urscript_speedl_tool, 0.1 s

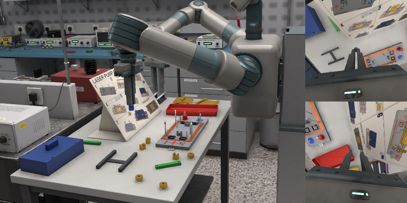R 1 509 1844, 1 100 0, -71 0 71, 32. L -114 460 1503, -1 100 -1, 59 1 81, 8. Base. Camera 633, -2 29 96, 100 5 0

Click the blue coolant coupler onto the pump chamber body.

speedl(in_tool([0.000, 0.000, 0.000, 0.00, 0.00, 0.00]), a=5) # right
rq_move(191) # right
speedl(in_tool([-0.098, 0.213, 0.026, 0.00, 0.00, 0.00]), a=5) # left
rq_move(254) # left
set_base([0.000, 0.000, 0.00])
